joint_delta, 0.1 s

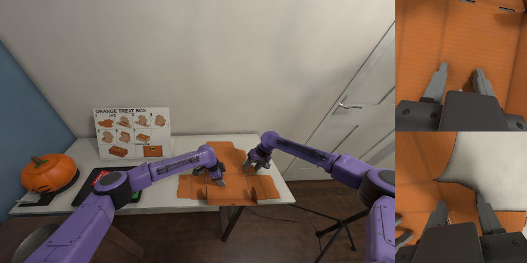R joints 92 54 68 80 -50 -80 47, 553 -310 23, -3 20 -98, -5 -98 -20, 50. L joints 71 5 93 71 -75 -73 -10, 498 -142 19, -2 -43 -90, -100 6 0, 45. Torso joints 742. Base. Camera 132 -3 648, 77 -3 -64, -4 -100 0

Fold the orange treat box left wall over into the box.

R495516523492558499458499 L491493497483499502486501 T499 B500500500
